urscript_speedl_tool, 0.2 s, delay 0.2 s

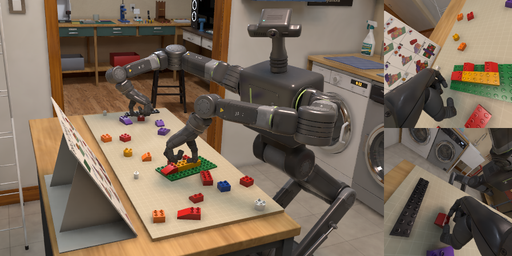R -199 615 1731, 0 100 0, 99 0 14, 11, tips 17 28 106, 18 65 108, 6 43 74, -10 40 66, -21 39 60. L -6 572 1184, 13 99 -3, 97 -13 -22, 16, tips 17 -25 107, 17 -68 108, 6 -44 74, -10 -40 66, -22 -39 59. Base. Camera 642, 1 35 94, 100 -4 0

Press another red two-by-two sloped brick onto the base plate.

speedl(in_tool([-0.005, 0.001, -0.029, 0.00, 0.00, 0.00]), a=5) # right
rq_move(255) # right
set_thumb([0.000, 0.000, 0.000]) # right
set_index([0.000, 0.000, 0.000]) # right
set_middle([0.000, 0.000, -0.012]) # right
set_ring([0.000, 0.005, -0.004]) # right
set_little([0.000, 0.000, 0.000]) # right
speedl(in_tool([-0.164, 0.053, 0.000, 0.18, 0.08, -1.06]), a=5) # left
rq_move(213) # left
set_thumb([0.000, 0.000, 0.000]) # left
set_index([0.000, 0.000, 0.000]) # left
set_middle([0.000, 0.000, 0.000]) # left
set_ring([0.000, 0.000, 0.000]) # left
set_little([0.000, 0.000, 0.000]) # left
set_base([0.000, 0.000, 0.00])
